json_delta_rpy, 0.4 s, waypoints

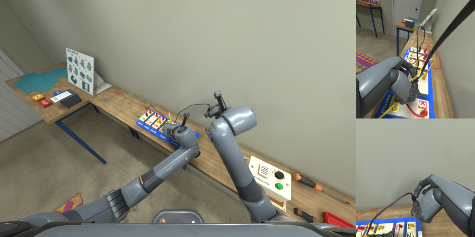R 518 -141 230, 47 55 -69, 64 -75 -16, 0, tips 17 36 107, 25 57 109, 6 45 64, -14 43 57. L 561 28 75, 69 -21 -69, -16 -98 14, 0, tips 16 -37 107, 24 -49 107, 6 -44 67, -13 -41 60. Base. Head 0 48. Camera 127 -1 622, 67 0 -74, 0 -100 0

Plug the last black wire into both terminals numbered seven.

{"right": {"position": {"x": 1.2, "y": 0.4, "z": -0.7}, "rotation": {"roll": 0.0, "pitch": 0.1, "yaw": 0.0}, "thumb": {"thumb_x": 2.6, "thumb_y": 11.3, "thumb_z": -5.4}, "index": {"index_x": -1.0, "index_y": -12.5, "index_z": -8.0}, "middle": {"middle_x": 0.0, "middle_y": 0.0, "middle_z": 0.1}, "ring": {"ring_x": 0.2, "ring_y": -0.8, "ring_z": -0.4}}, "left": {"position": {"x": 0.8, "y": 1.7, "z": -13.4}, "rotation": {"roll": 0.2, "pitch": 0.4, "yaw": 0.0}, "thumb": {"thumb_x": 2.5, "thumb_y": -11.5, "thumb_z": -5.5}, "index": {"index_x": -0.9, "index_y": 8.4, "index_z": -5.5}, "middle": {"middle_x": 0.0, "middle_y": 0.0, "middle_z": -3.0}, "ring": {"ring_x": 0.0, "ring_y": -1.0, "ring_z": -2.5}}, "base": {"forward": -0.1, "left": 0.0, "turn_left": 0.0}}
